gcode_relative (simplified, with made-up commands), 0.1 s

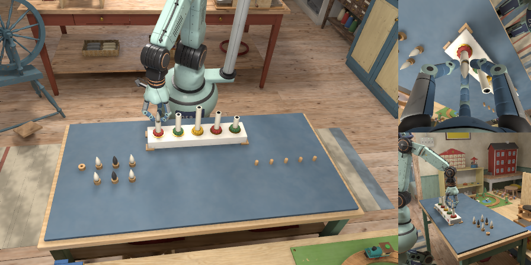R 299 -169 143, 0 0 -100, -29 96 0, 24, tips 0 -20 147, 18 10 147, -17 10 146. Base. Camera 1191 -202 913, -71 16 -69, 16 99 6

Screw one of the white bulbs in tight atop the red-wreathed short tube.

G91 G1 X0.0 Y0.0 Z0.0 A0.0 B-0.2 C7.8 S14.3
M100 (thumb) 0.0 2.6 0.0
M100 (index) -2.6 -1.5 -0.5
M100 (middle) 2.0 -1.6 0.0
